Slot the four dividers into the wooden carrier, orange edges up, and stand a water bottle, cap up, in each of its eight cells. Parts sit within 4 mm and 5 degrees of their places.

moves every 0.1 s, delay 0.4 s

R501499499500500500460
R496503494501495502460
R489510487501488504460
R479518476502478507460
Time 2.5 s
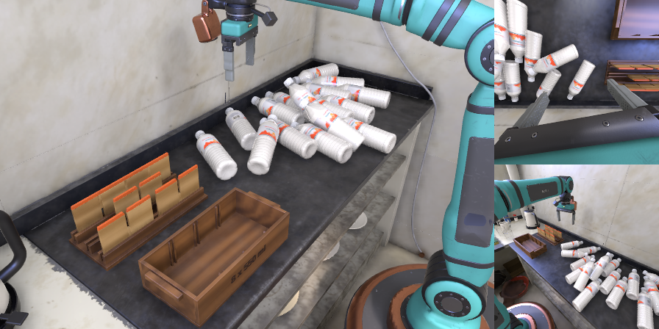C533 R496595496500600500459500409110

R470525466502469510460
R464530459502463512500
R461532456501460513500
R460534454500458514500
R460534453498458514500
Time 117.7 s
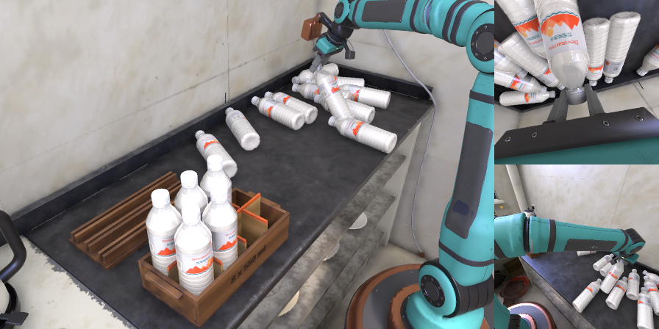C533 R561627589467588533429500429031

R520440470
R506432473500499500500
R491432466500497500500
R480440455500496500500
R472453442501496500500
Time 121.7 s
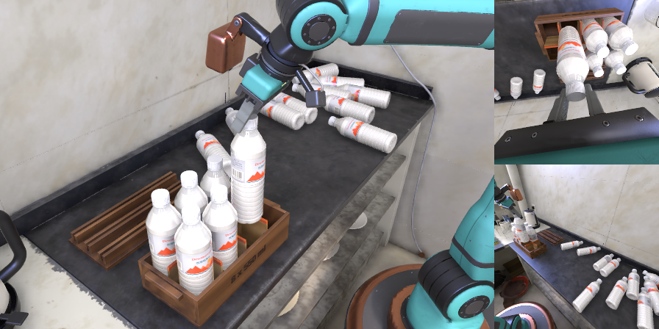C533 R497587411459588523451500413030

R495513500499500499500
R495522499
R497530499
R500540500
R502548500
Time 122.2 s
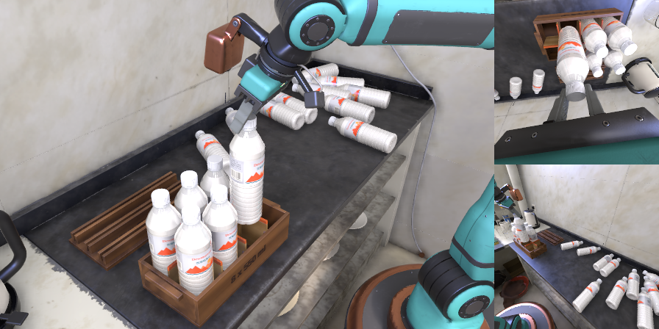C533 R496588411459588523451500413030

R502551500
R502549500
R502540500
R503529500
R502517500
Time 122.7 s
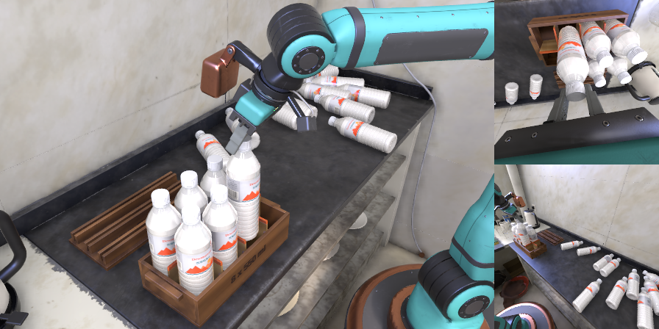C533 R494600410460589522451500413030

R502507500
hold
hold
hold
R501500500500500500520
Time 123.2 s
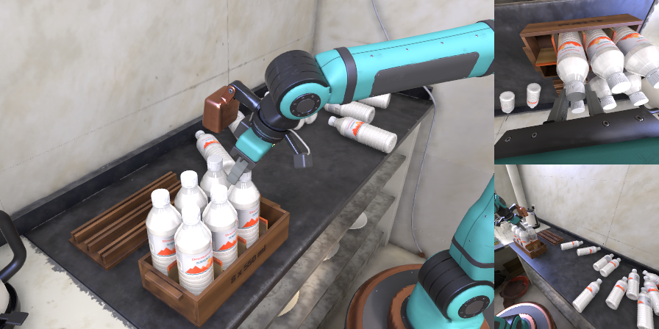C533 R494616410460589522451500413030

hold
hold
hold
R502491500
R505475499
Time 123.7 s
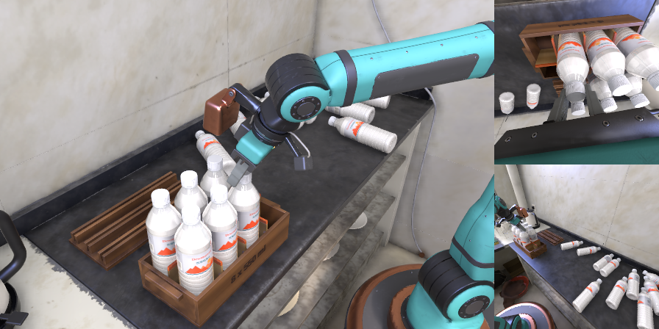C533 R494616410460589522451500413038

R510459503500500500497
R518448512500501500500
R526456529500502500500
R533477549500503500500
R538499564500503500500
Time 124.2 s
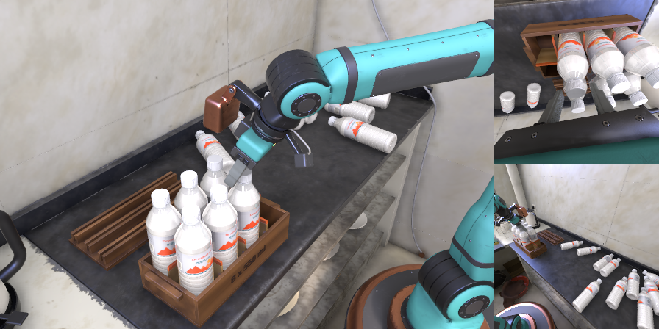C533 R495613410460589523451500413050

R540514573500504499500
R541521576500504499500
R542523577500505499500
R542524577
R542524577501505500500
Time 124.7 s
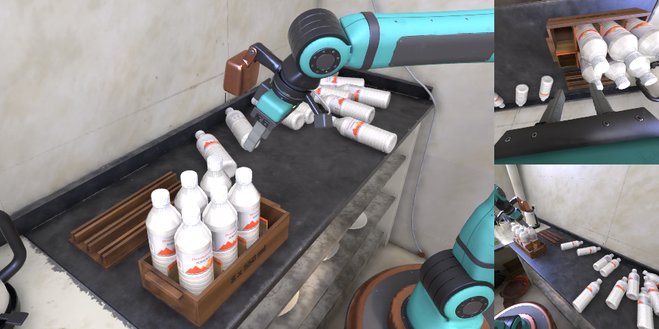C533 R505603424460589523449499414047

R542524578501505500500
R542524578501505500500
R542524578501505499500
R542524578501504499500
R542524578501505499500
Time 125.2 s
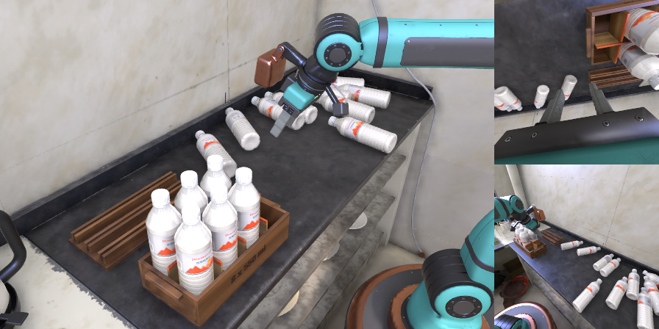C533 R520612453462589524444499417047

R542524578
R542524578500505499500
R542524578500505499500
R542524578500505499500
R542525578501505499500
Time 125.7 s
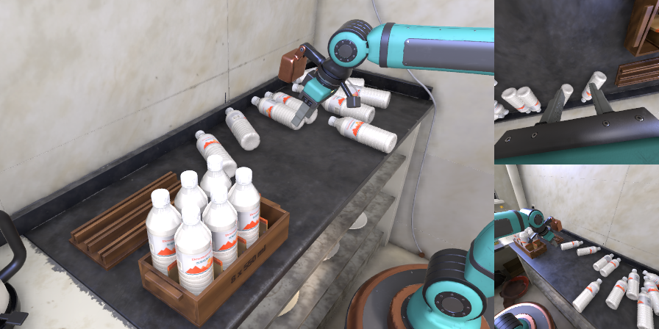C533 R535621481464590526440499420047

R543525579501505499500
R543525579501505499500
R543525579
R542525579501504499500
R542527577501504499500
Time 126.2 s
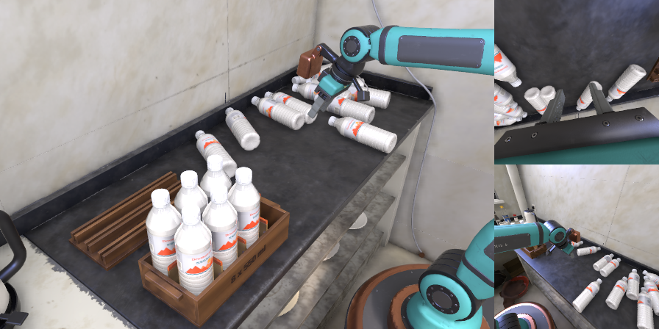C533 R550630510466590527436499424047

R541530575
R537531567501503500500
R531529556
R523523540
R514514523
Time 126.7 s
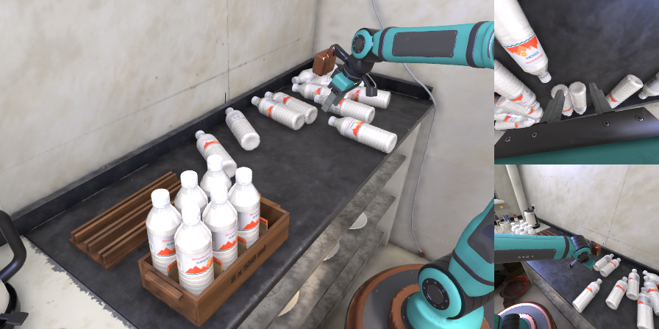C533 R565639539468590529432499427047

hold
hold
R501500501500500499500
hold
hold
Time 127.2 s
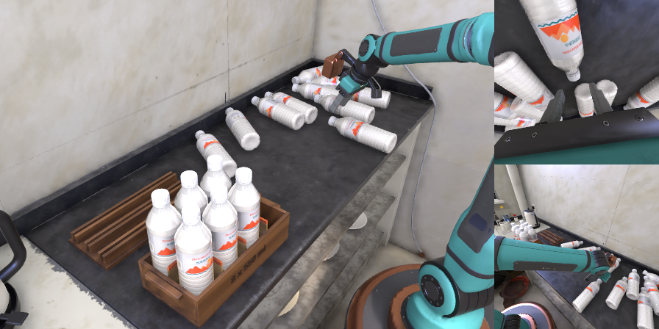C533 R575648556468590530430499428047

hold
R499511500
R497523502
R495535503
R494539504
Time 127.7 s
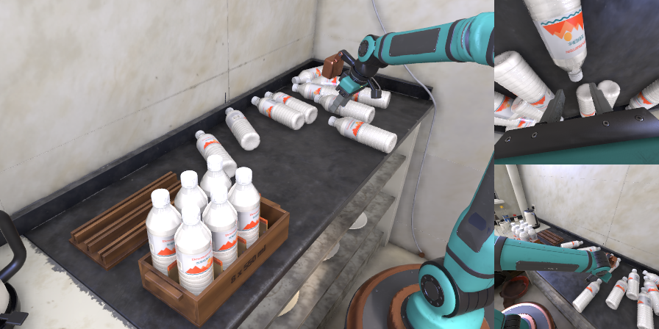C533 R575649557469590530430500428047

R495537503
R496531503
R497521501
hold
hold
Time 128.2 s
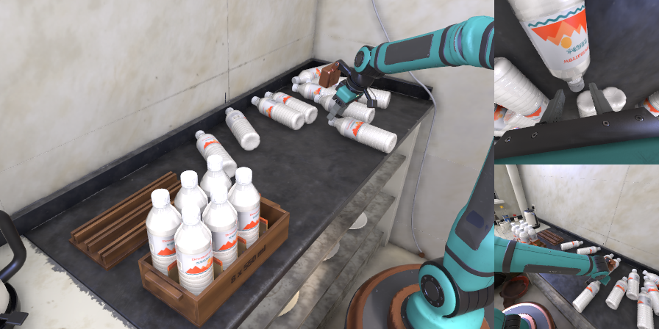C533 R574659558469590530430500428047

hold
hold
R501499499500499500480
hold
hold
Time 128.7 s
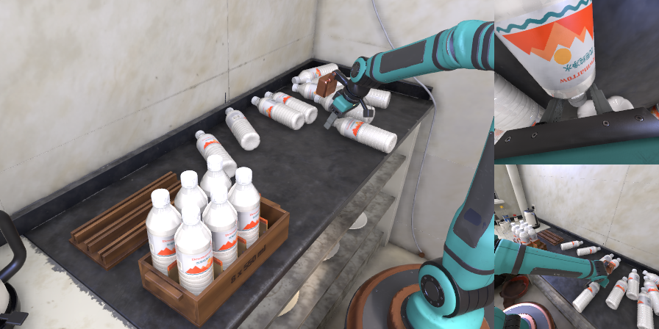C533 R573666559469590530430500428047

hold
R501490498
R503474497
R506455494
R510439490
R515430485
R521427480
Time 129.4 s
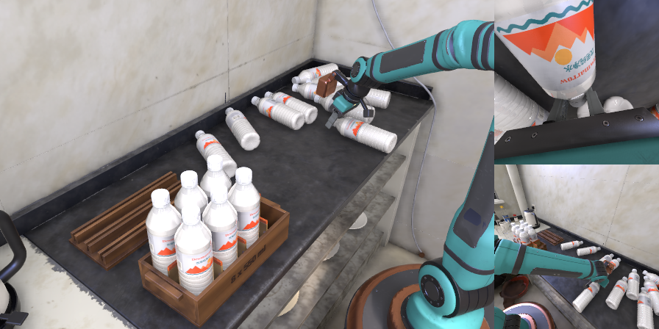C533 R573666559469590529431500428031

R527428475
R532433469
R537439464
R542445459
R547453455
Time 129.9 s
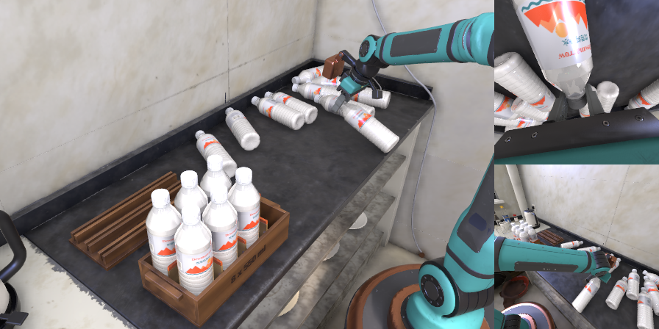C533 R576646556469590529431500428031

R551462451
R553470449
R555476447
R544472452500501499490
R523459461
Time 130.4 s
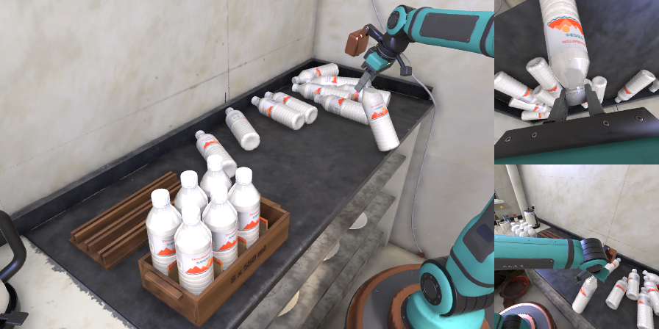C533 R590624543469590530431500428030

R499446468499500499500
R479439471
R465440469500499500500
R457444465
R452452461501499501500
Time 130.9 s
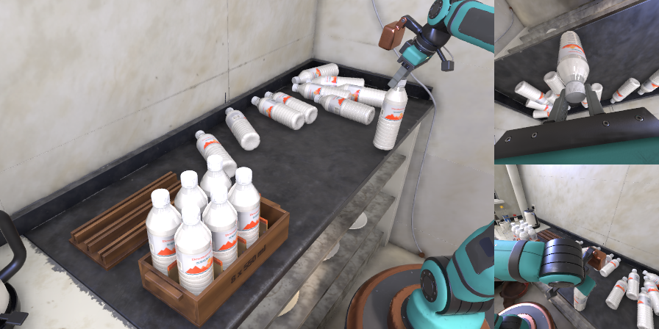C533 R607614525469590530431500428030

R448461459
R446470458
R445480458500499501500
R445487458500498501500
R445493458
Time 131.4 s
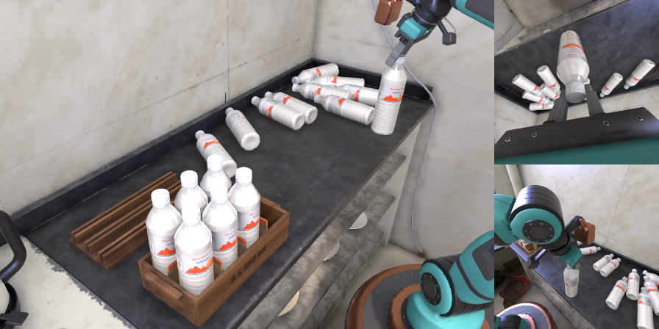C533 R595594514470591529431500428030

R445496458
R445497457
R444497456
R443497455500498501500
R441497455
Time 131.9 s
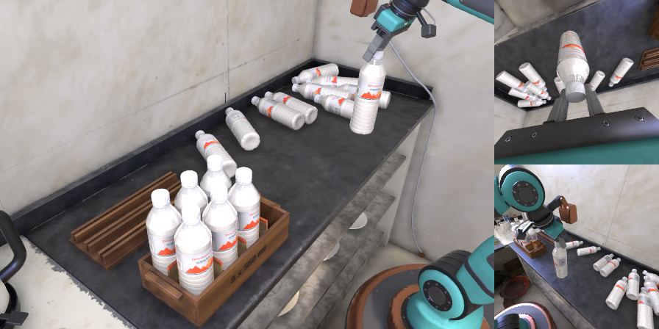C533 R575587499469590529432500427030

R440498454
R438498453
R437497452499498500500
R437497451
R436498451
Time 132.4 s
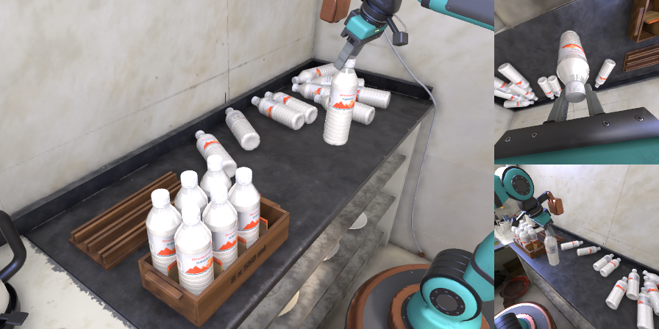C533 R554587483468590529433500426030

R437498451
R437498451500499501500
R437498451
R437499451
R437500451500499500500
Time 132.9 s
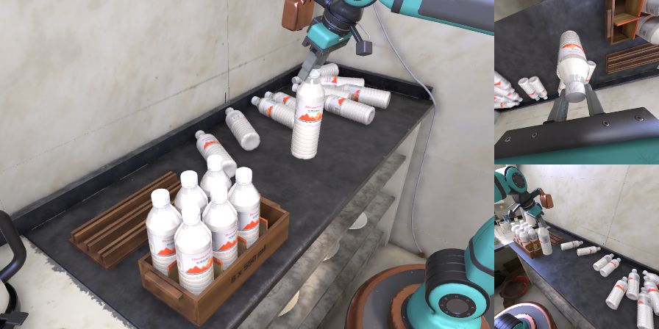C533 R531587466468590528434500425030

R441500454
R449500460
R462499470
R477499481
hold
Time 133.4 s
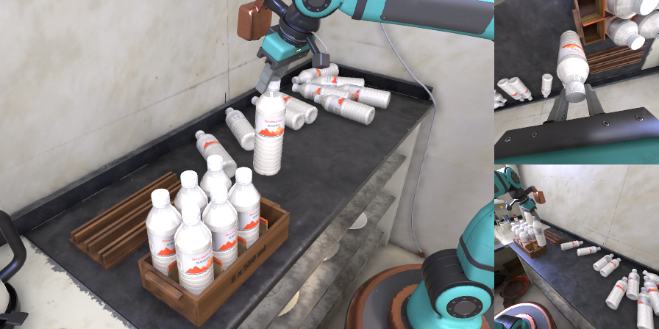C533 R507587449467590528434500424030

hold
hold
hold
hold
hold
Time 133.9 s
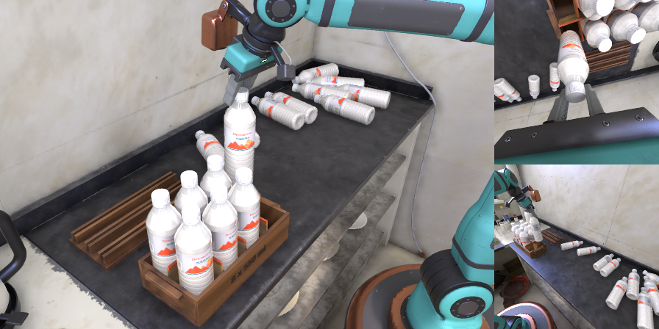C533 R493588438467590528435500424030

R502497500
R503498501
hold
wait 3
R500505498499500499500
R498514496498500498500
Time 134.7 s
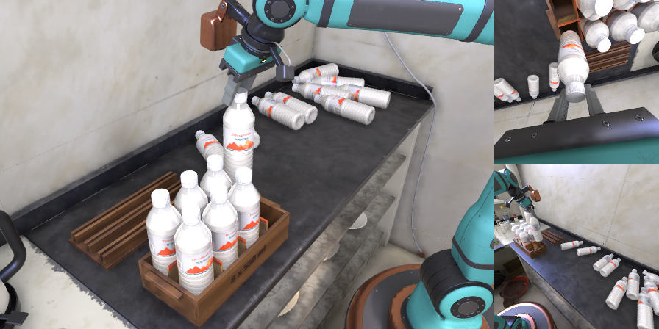C533 R492588438467590528435500424030

R498524495
R499530496498500498500
R501540498
R501548499
R502552500
R502550500
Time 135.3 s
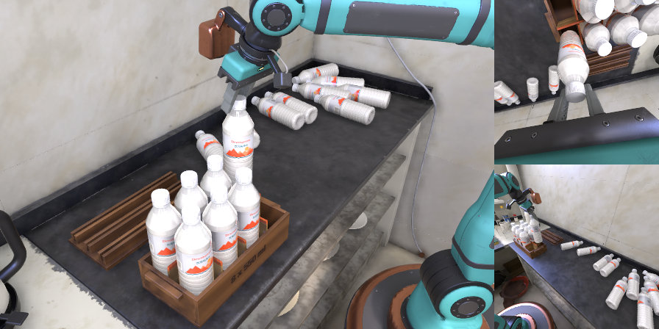C533 R492593437469591527435500424030

R502540500
R502530500
R502517500
hold
hold
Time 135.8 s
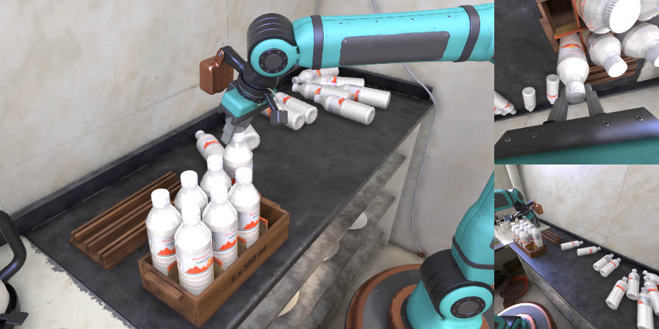C533 R491611437469592526435500424030

hold
hold
R501500500500500500520
hold
hold
hold
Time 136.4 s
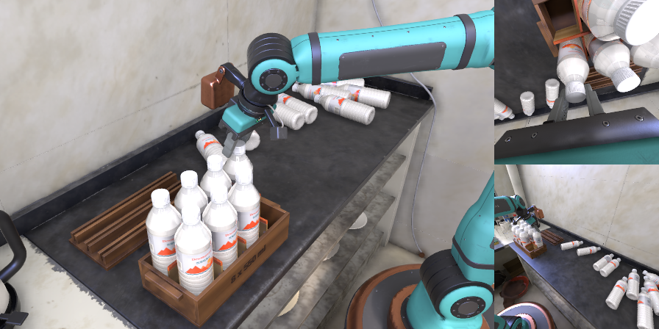C533 R492617437469592526435500424030

R501497500
R503482498
R504466499500500500532
R503458509500503501500
R500462524501506501500
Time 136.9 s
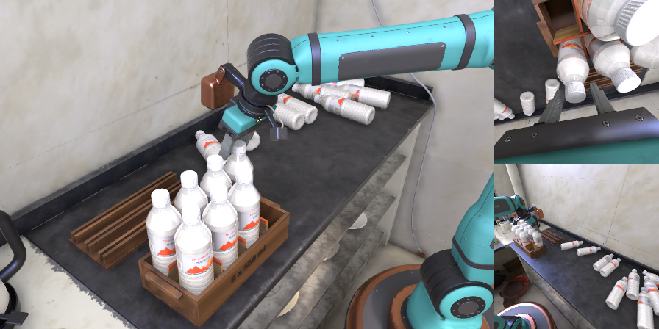C533 R492617437469592526435500424050

R493487544501510502500
R487513560502513502500
R483534570502515502500
R482545575503516502500
R482549576503517502500
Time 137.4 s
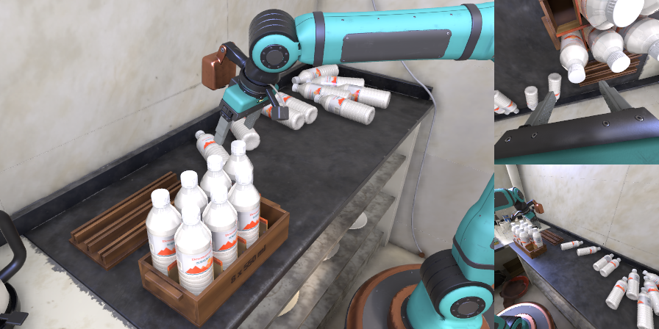C533 R492607440470591527433500426082

R482550577504517502500
R481551577504517502500
R481551577504516502500
R481550577503513501500
R483548574502511501500
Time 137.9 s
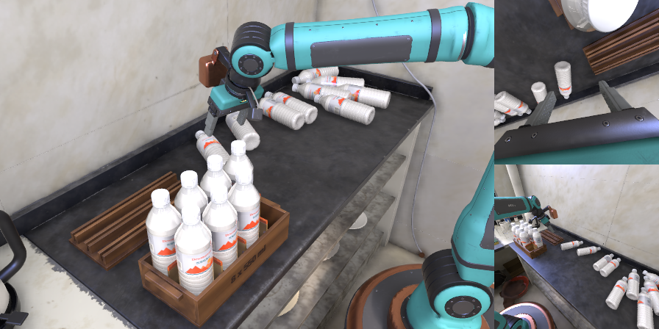C533 R486619466474590534420499440082

R485541566
R488533553
R492521535
hold
hold
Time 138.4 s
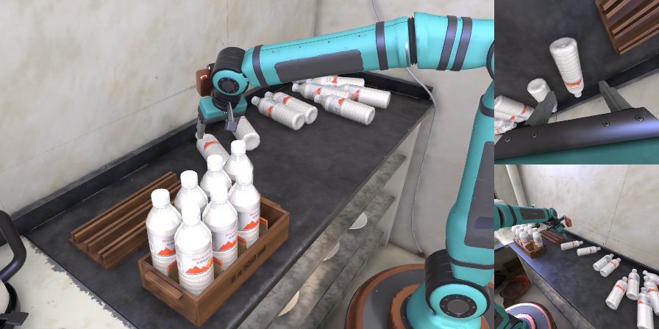C533 R478638494479589541410500456082

hold
R501500500501500500500
hold
hold
hold
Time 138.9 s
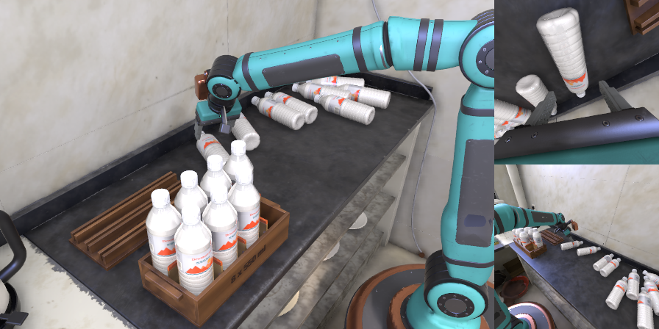C533 R476645505480588542409500458082

hold
hold
R500498499
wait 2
R500514502
R500529505
R499543507
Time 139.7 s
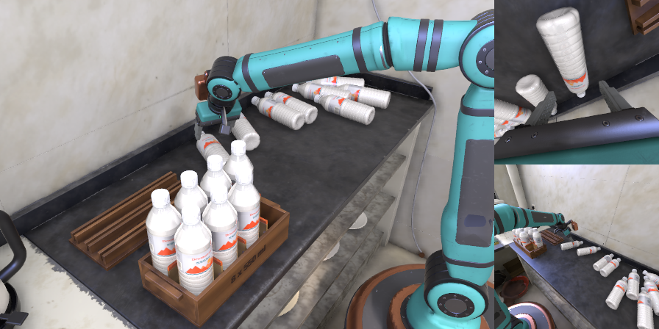C533 R476645505480588543409500458082

R498548507
R498545506
R499538505
R500527503
hold
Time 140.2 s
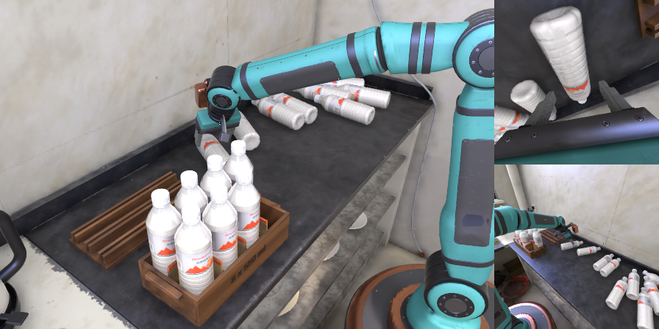C533 R475653506480588543409500458082

hold
hold
hold
R500499500500500500474
hold
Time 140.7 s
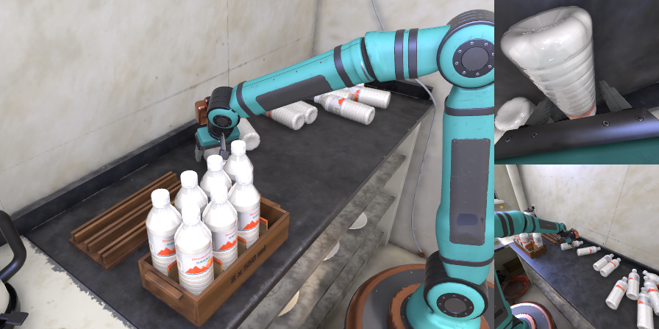C533 R475666508480588543409500458082

hold
hold
R501498499
R506493494
R514488488
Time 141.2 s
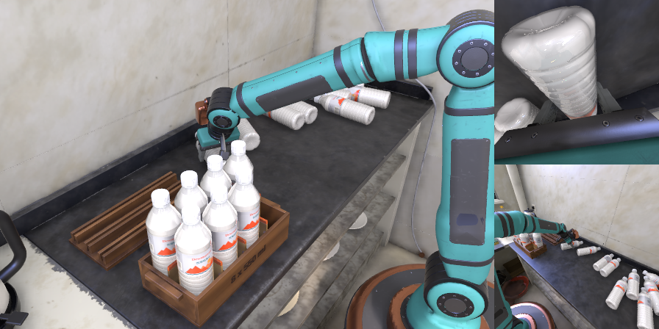C533 R475666508480588543409500458064

R526487477
R534489469
R533497470
R525505477
R515507487
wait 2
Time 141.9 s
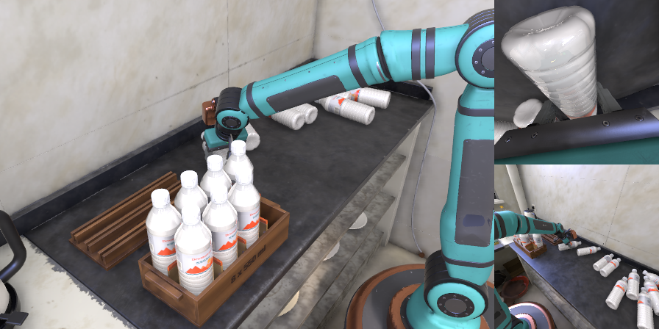C533 R481663502480588543409500458064

hold
hold
hold
R501499500500500500518
hold
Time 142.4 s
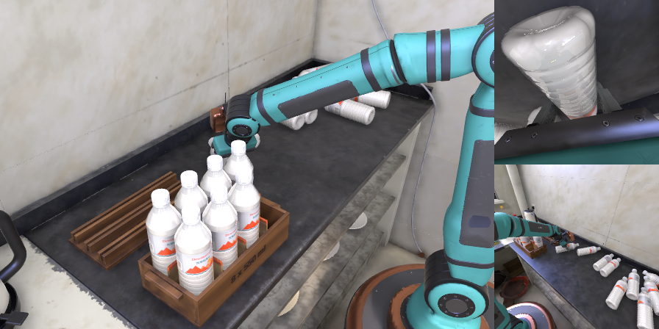C533 R486666497480588543409500458064

hold
hold
R501492498
R502479497
R503461495
R504444494
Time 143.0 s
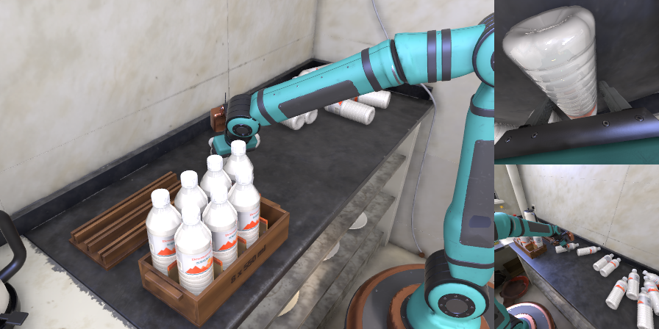C533 R486666497480588543409500458082

R499441504500500500465
R490453523
R481471543499500500500
R474490557
R474501558499500500500
